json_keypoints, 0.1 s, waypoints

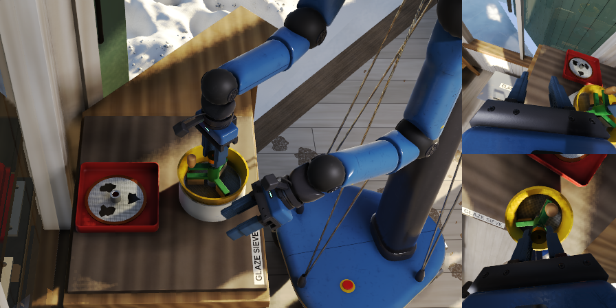R 540 141 163, 0 0 -100, 44 -90 0, 31. L 552 356 203, 84 0 -55, 0 -100 0, 43. Camera 831 1218 1507, -19 -61 -77, -97 23 6
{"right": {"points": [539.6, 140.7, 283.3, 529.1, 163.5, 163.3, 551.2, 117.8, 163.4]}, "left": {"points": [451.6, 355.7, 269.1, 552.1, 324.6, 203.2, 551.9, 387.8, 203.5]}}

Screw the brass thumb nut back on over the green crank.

{"right": {"points": [539.5, 141.0, 273.3, 535.8, 150.0, 153.3, 544.5, 132.0, 153.4]}, "left": {"points": [451.6, 357.2, 269.1, 551.6, 324.9, 203.1, 552.0, 388.1, 203.1]}}
